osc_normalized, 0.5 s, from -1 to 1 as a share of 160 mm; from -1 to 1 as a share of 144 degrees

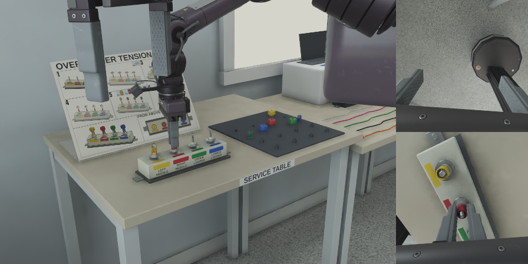R 529 -103 929, 0 0 -100, 67 -74 0, 14. L 286 394 1220, 0 0 -100, 0 -100 0, 110. Base. Camera 37 742 1308, 42 -84 -34, -90 -43 -3

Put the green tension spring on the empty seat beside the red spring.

[0.003, -0.001, 0.016, 0.000, 0.000, 0.000, 0.48, 0.000, 0.000, 0.000, 0.000, 0.000, 0.000, -1.00, 0.000, 0.000, 0.000]
